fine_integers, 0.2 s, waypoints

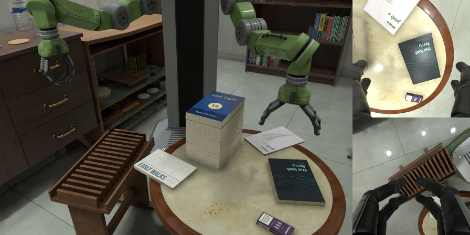R 478 -409 777, 0 0 -100, -74 67 0, 15, tips 18 -16 146, 18 16 146, -18 15 147, -18 -15 147. L 522 386 652, -1 1 -100, 30 95 1, 126, tips 19 86 140, 18 -85 140, -18 -85 140, -18 85 140. Base. Camera 1378 157 1150, -86 -15 -49, -15 99 -4
47789,-40901,77745,-12810,28666,43,1505,1836,-1551,14635,1842,1554,14644,-1842,1539,14671,-1842,-1543,14667,52155,38623,65248,-4809,-30922,-206,12610,1888,8556,13995,1842,-8495,14027,-1842,-8474,13975,-1842,8481,13980,0,0,0

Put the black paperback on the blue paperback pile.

47800,-40920,77703,-12820,28671,48,1554,1836,-1568,14641,1842,1589,14685,-1842,1508,14675,-1842,-1586,14666,52931,40608,60567,-1416,-31390,-610,12610,1888,8548,13999,1842,-8543,14041,-1842,-8541,14052,-1842,8536,14046,0,-21,-3
